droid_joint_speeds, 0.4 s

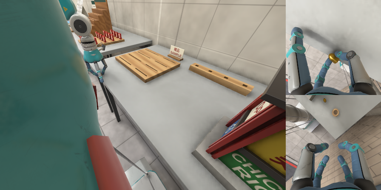R joints 108 114 -93 138 -69 89 -51, 271 -396 321, 0 0 -100, 8 -100 0, 37, tips 0 -25 123, 25 0 124, 0 25 123, -25 0 123. L joints 18 106 -76 113 -95 28 8, 189 569 12, 0 -2 -100, 99 -15 0, 13, tips 0 14 122, 89 0 115, 0 -12 123, -88 0 116. Torso joints 419. Base. Head 55 45. Camera 123 67 294, 41 58 -71, 82 -57 0

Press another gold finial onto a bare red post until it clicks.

[0.00, 0.00, 0.00, 0.00, 0.00, 0.00, 0.00, 0.71, 0.000, 0.000, 0.000, 0.000, 0.000, 0.000, 0.000, 0.000, 0.000, 0.000, 0.000, 0.000, 0.02, 0.03, 0.01, 0.01, 0.04, 0.02, -0.03, 1.00, 0.000, 0.000, 0.000, -0.017, 0.000, 0.009, 0.000, 0.000, 0.000, 0.006, 0.000, 0.003, 0.000, 0.000, 0.000, 0.000, 0.00, 0.00]
